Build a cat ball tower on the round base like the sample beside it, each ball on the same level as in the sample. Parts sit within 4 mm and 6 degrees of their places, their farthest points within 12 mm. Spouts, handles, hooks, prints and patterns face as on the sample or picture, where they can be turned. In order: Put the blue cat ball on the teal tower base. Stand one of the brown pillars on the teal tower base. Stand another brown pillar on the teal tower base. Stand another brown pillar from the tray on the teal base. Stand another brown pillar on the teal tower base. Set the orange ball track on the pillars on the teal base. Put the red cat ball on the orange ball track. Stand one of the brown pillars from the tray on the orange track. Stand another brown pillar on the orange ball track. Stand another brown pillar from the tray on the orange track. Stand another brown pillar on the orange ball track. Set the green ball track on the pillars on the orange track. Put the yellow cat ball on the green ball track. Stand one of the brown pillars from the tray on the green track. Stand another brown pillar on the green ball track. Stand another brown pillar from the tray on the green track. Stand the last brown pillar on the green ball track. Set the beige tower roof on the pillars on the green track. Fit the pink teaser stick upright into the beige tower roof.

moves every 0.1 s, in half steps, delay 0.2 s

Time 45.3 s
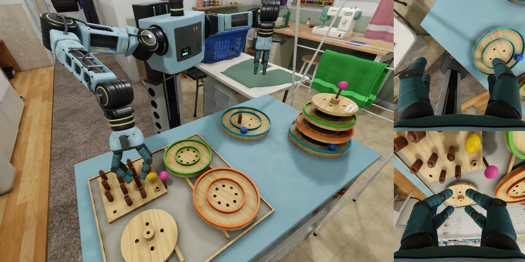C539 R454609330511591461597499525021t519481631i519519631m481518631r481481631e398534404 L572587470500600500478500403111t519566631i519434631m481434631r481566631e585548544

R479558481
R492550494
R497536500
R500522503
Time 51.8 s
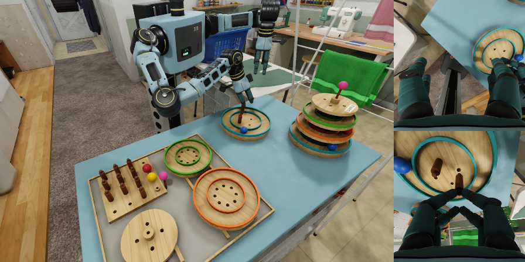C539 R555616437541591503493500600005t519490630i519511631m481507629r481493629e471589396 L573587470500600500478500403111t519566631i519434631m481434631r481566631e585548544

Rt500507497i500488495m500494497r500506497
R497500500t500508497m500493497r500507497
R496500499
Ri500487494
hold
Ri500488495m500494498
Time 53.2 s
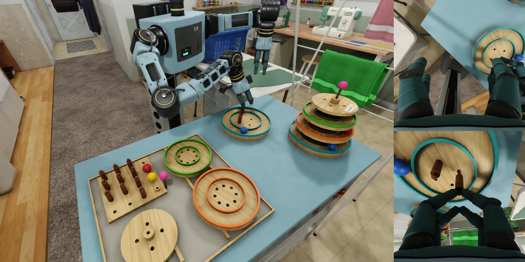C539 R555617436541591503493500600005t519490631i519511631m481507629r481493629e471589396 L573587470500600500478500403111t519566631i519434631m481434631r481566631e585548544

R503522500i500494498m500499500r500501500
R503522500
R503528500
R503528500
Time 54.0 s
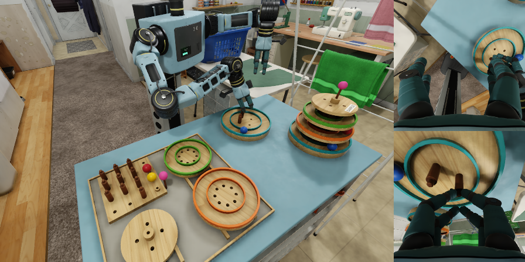C539 R556623436541591503492500600005t518489630i519510630m481508629r481493629e470591397 L572587471500600500478500403111t519566631i519434631m481434631r481566631e585548544

R500520500
R496508499t501505499
R493496498
R493494498
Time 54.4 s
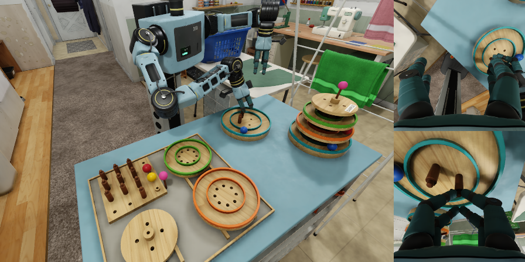C539 R555623436540591503493500600005t518489630i519510630m481507629r481493629e470591397 L572587471500600500478500403111t519566631i519434631m481434631r481566631e585548544

hold
Ri500492497
Rt500505498i500491496m500497498r500503498
Rt500506498i500490496m500496498r500504498
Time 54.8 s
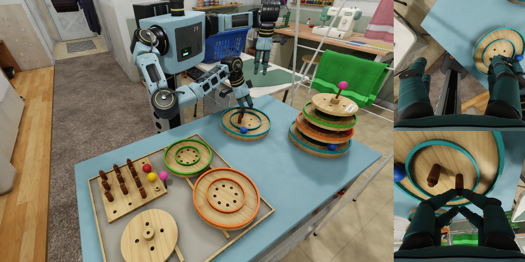C539 R555622436540591503493500600005t518490631i519511631m481507629r481493629e470591396 L573587470500600500478500403111t519566631i519434631m481434631r481566631e585548544

hold
Rt500503499i500495498m500498499r500501499
R497496500t500500499i500501500m500500501r500500501
R497484500t500498500i500502500m500503500r500498500
R496466499t500496500i500504500m500505500r500496500
R487452490500502500500t500493500i500506500m500507500r500493500
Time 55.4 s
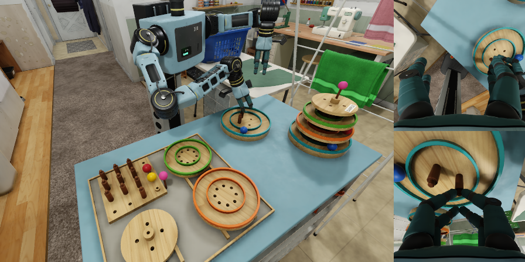C539 R555622436541591503493500600006t518489631i519511631m481507629r481493629e469591396 L573587470500600500478500403111t519566631i519434631m481434631r481566631e585548544

R474446473500504500500i500506500m500508501r500492501
R451450450500512500500t500496500m500507502r500493502
R431458425500520500500m500505502r500495502
R412470409500528500500
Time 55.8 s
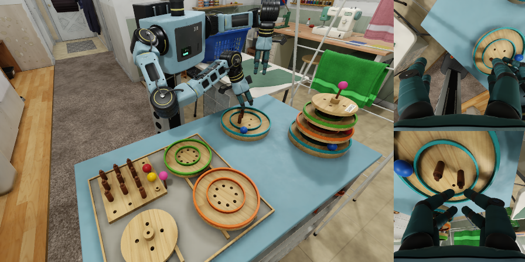C539 R553616435541591503493500600017t518483631i519516631m481513629r481487629e469589395 L573587470500600500478500403111t519566631i519434631m481434631r481566631e585548544

R403480399500532500500m500502501r500498501
R400488397500536500500
R397494396499538501500r500499500
R396496395499540501500r500499500
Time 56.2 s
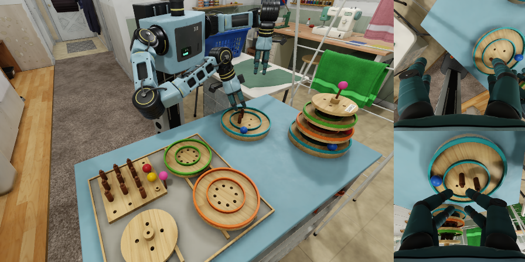C539 R541610421541591497506500600021t518482631i519519631m481517631r481483631e455585388 L573587470500600500478500403111t519566631i519434631m481434631r481566631e585548544

R394498396500542503500
R393498398501544501500
R393498398500546500500
R391498399499546501500
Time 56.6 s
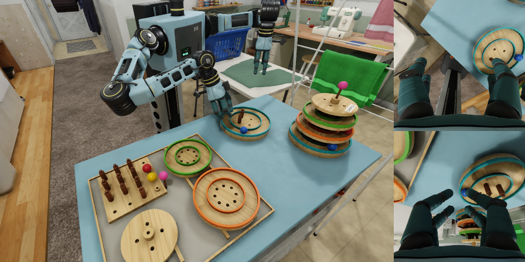C539 R525609404540591489528500596021t518482631i519519631m481518631r481482631e432577386 L573587470500600500478500403111t519566631i519434631m481434631r481566631e585548544

R390498401499546501500
R388496402500546503500
R388496402499546501500
R387496403499548501500e445390564
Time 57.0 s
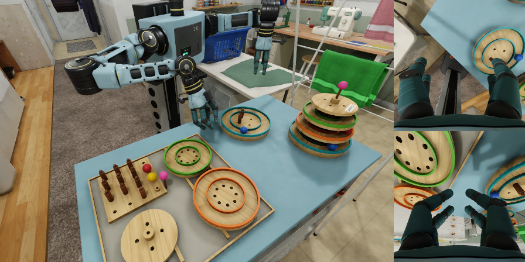C539 R507609387536591479551500586021t518482631i519519631m481518631r481482631e412557390 L572587470500600500478500403111t519566631i519434631m481434631r481566631e585548544

R386496405499548501500
R384496406500548500500
R383496408500546500500
R383498410500546500500
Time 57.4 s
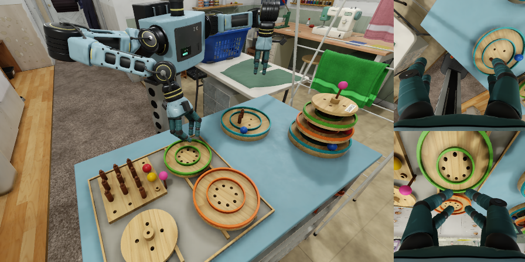C539 R489609370529591471572500569021t518482631i519519631m481518631r481482631e401536400 L572587470500600500478500403111t519566631i519434631m481434631r481566631e585548544

R383498410499544501500
R383498413499544501500
R381498415499542501500
R380500416499540501500
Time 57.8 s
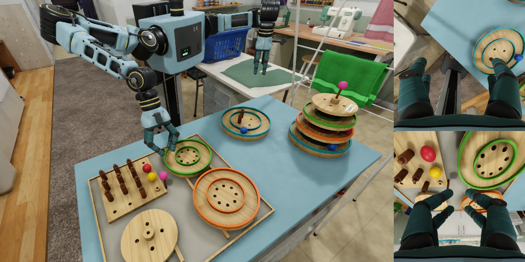C539 R470609355521591465587499549021t518482631i519519631m481518631r481482631e397528408 L572587470500600500478500403111t519566631i519434631m481434631r481566631e585548544

R381506417499540501500
R384512420500536503500
R392520426499534501500
R405530436499528501500
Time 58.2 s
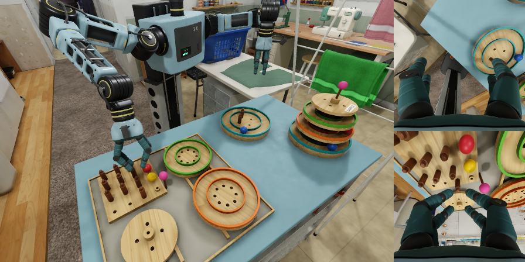C539 R451609340512591461596499527021t518482631i519519631m481518631r481482631e396526411 L572587470500600500478500403111t519566631i519434631m481434631r481566631e585548544

R420542449499522501500
R443548467500514500500
R465552481501508501500
R483548491
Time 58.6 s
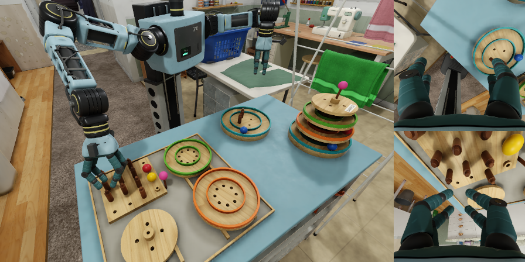C539 R434613328505591459599499511021t518482631i519519631m481518631r481482631e396528409 L572587470500600500478500403111t519566631i519434631m481434631r481566631e585548544

R493538498
R499524501499500501500
R500512503
hold
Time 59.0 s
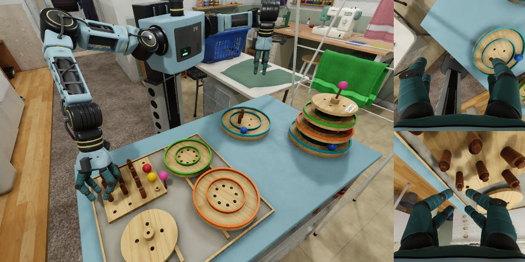C539 R429622325503592460600500507021t518482631i519519631m481518631r481482631e397532406 L572587470500600500478500403111t519566631i519434631m481434631r481566631e585548544

hold
hold
hold
hold
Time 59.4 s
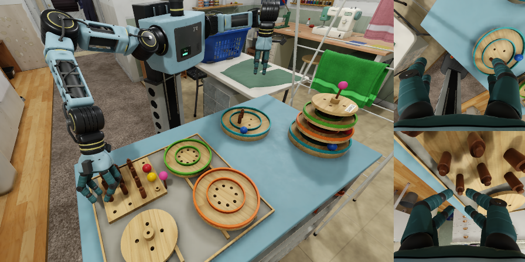C539 R429623325503591459600500507021t518482631i519519631m481518631r481482631e397532405 L572587470500600500478500403111t519566631i519434631m481434631r481566631e585548544

R501498504
R503496506
hold
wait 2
Rt500504500i500496500m500495500r500505500
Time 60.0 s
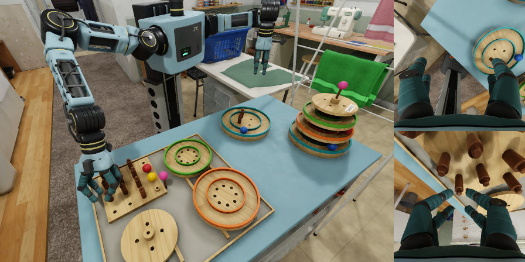C539 R430623326503591459600500507021t518482631i519519631m481518631r481482631e397532406 L572587470500600500478500403111t519566631i519434631m481434631r481566631e585548544

R499498501
Ri500496500m500495500r500505500
Rt500504500i500496500m500496500r500505500
Rt500502500i500498500m500499499r500501499
Rt500506498i500490497m500489496r500511496
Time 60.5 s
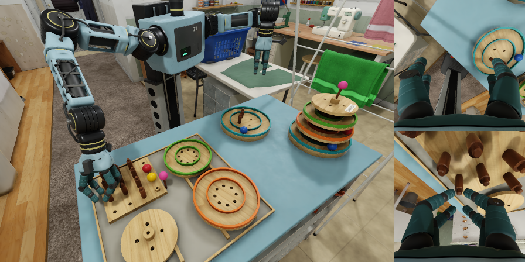C539 R430623326503591460600500507014t518485631i519515631m481514631r481486631e397532406 L572587470500600500478500403111t519566631i519434631m481434631r481566631e585548544

Rt500502500i500497500m500499500r500501500
Rt500506498i500490496m500489496r500511496
Rt500512495i500482491m500484492r500517492
Rt500513493i500480489m500481489r500519489
R500496503t500512495i500483492m500485493r500515493
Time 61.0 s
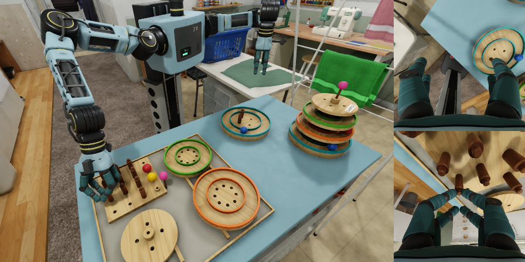C539 R430623326503591460600500507006t518489630i519511630m481508630r481492630e397532406 L572587470500600500478500403111t519566631i519434631m481434631r481566631e585548544

R500486503t500509496i500485493m500488494r500512494
R500468503t500508497i500486494m500489495r500511495
R501444504500498500500i500487494r500510495
R507420507500494500500t500507498i500488495m500490496
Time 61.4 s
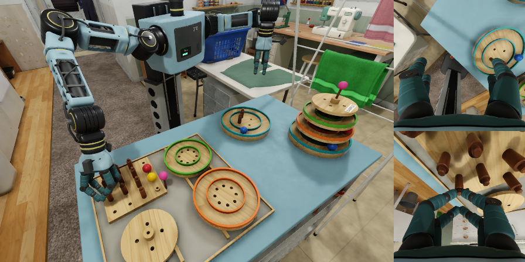C539 R430623326503591460600500507004t518490630i519510630m481506629r481495629e397532406 L572587470500600500478500403111t519566631i519434631m481434631r481566631e585548544

R522400517499486499500i500489495m500491496r500509496
R539390529500480500500m500492496r500508496
R560396545500472500500t500506498i500491497m500493497r500507497
R581410558500468500500t500504498i500493497m500495498r500505498
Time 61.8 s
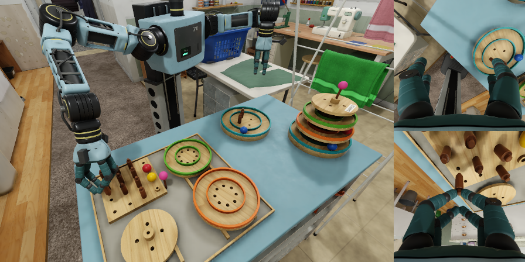C539 R431612326504591460600500510004t518490630i519510630m481506629r481494629e396528410 L572587470500600500478500403111t519566631i519434631m481434631r481566631e585548544

R596432571500466500500t500503499i500495498m500497499r500503499
R609454578500464500500t500502499i500496498m500498499r500502499
R616474583500462500500m500499499r500501499
R619490585501460499500t500502499i500497499
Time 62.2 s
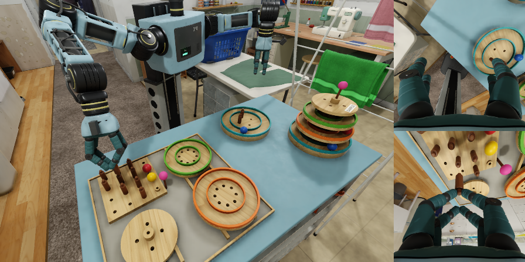C539 R443597334510591460597500526005t518489630i519511630m481506630r481494630e394524416 L572587470500600500478500403111t519566631i519434631m481434631r481566631e585548544

R619500585501458499500
R619506588501458499500t500504499i500494498m500496499r500504499
R620508587501458499500t500505498i500492497m500494498r500506498
R619510588501456499500i500491496m500493497r500507497
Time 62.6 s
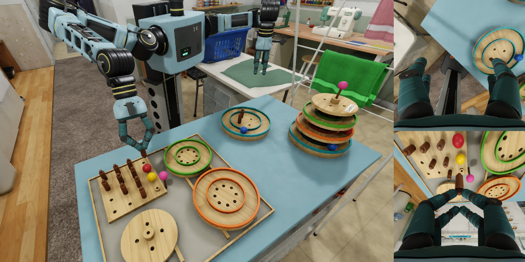C539 R461594348518591463589501546006t518489630i519511630m481507629r481493629e394524415 L572587470500600500478500403111t519566631i519434631m481434631r481566631e585548544

R619510588500456497500i500492497m500494498r500506498
R619510588500456497500t500504499i500493498m500496498r500504498
R619510588500456497500i500494498
R620510590501456499500t500503499i500495498m500497499r500503499
